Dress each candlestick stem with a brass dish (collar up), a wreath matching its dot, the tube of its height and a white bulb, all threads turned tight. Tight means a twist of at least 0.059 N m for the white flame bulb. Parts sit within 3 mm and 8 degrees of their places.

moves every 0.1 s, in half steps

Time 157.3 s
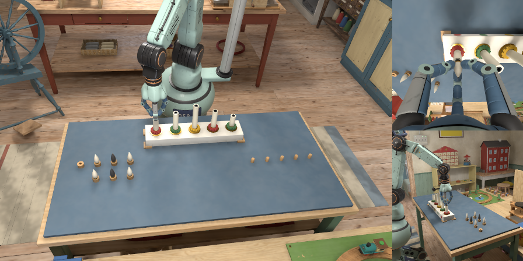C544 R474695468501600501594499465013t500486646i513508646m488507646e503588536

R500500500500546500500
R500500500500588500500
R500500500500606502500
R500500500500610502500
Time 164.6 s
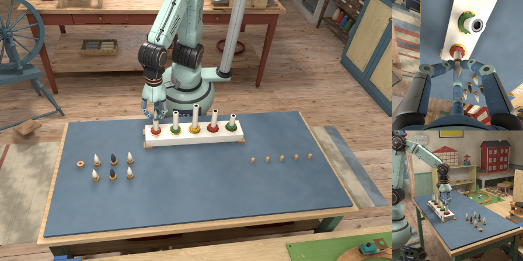C544 R474696468500600500486500401013t500486646i512507647m487507646e503588536

R500500500500610500500
R500500500500608500500
R500502500500608500500
R500500500500612500500
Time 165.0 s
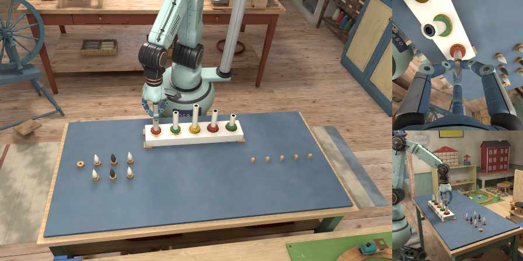C544 R474696468500600500417500444013t500486646i512508647m487507646e503588537

R500500500500612500500m512493493
R500500500500610500500
R500500500500610500500
R500500500500610500500
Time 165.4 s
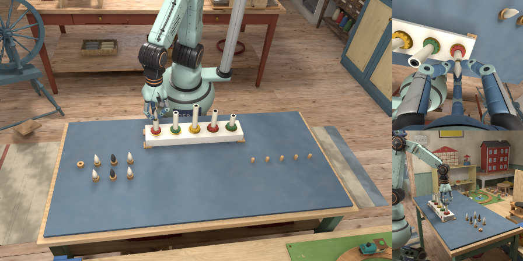C544 R474696468500600500403500525013t500486646i512507647m487507646e503588536

R500500500500612500500
R500500500498612500500
R500500500498610500500
R502500500500610498500
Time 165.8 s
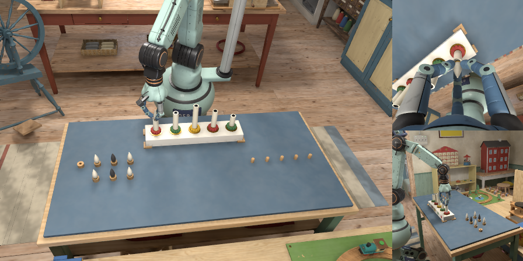C544 R474696468500600500454500589013t500486646i512507647m487507646e503588537

R500500500500610498500
R500500500500602500500t500507496i490494495m509495495
R502500500500562500500t500503499i497498499m503498499
R500500498500518500500t500499500i501501500m499501500
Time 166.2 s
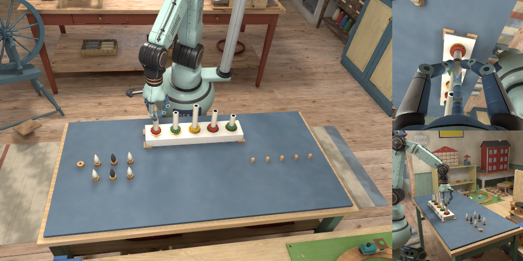C544 R474696468500600500521500598013t500485646i513507647m488507646e503588537

R500500498500490500500t500497500i502502500m497502500
R500502500500474500500t500496500i503502500m496502500
R500502500500438500500
R500500500500404500500i503501500m499500500
